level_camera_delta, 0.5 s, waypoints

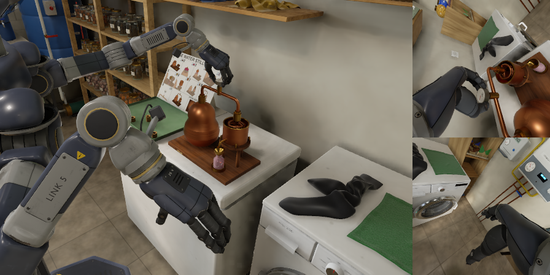R -17 396 339, 4 100 3, 96 -3 -29, 96, tips 15 -12 123, 21 106 124, 4 106 125, -13 107 122, -28 104 102. L 60 380 1014, 22 92 32, -82 0 57, 29, tips 13 -23 124, 24 -66 125, 7 -68 125, -10 -43 56, -22 -42 51. Base. Camera 712, 1 53 85, 100 -2 0

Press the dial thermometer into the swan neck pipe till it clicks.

R501500501500500500500 L501497501497500500486t506463486i497518493m499518492r500501500l500500500 B500500500
